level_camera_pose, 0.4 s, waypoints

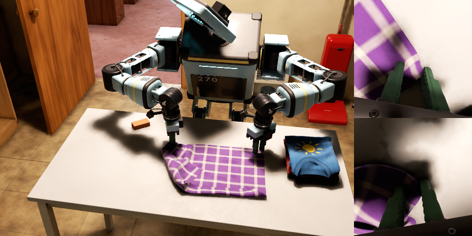R -30 979 1260, 1 100 -1, -13 1 99, 22. L 314 980 1206, 0 100 0, 82 0 57, 26. Base. Camera 1813, -1 56 83, 100 1 0
R492745565501600499487501599022 L578745552500600500582500557026 B500500500

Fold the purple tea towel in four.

R492745564501600500487500599015 L577745551500600500582500557016
